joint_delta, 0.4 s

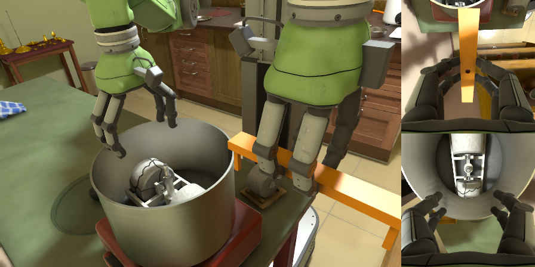R joints -26 23 50 42 113 155 147, 556 37 282, -1 -1 -100, 99 -13 -1, 94, tips 18 -55 146, 18 55 147, -18 55 147, -18 -54 146. L joints 15 15 83 15 119 149 97, 566 325 337, 0 -1 -100, -99 13 0, 21, tips 18 18 145, 18 -19 146, -18 -19 146, -18 18 146. Torso joints 820. Base. Camera 801 393 535, -63 -56 -54, -61 78 -10

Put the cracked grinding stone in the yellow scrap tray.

R501500404573561431559501t500500500i500500500m500500500r500500500 L509506493501500497493485t500475487i500537479m500537479r500463479
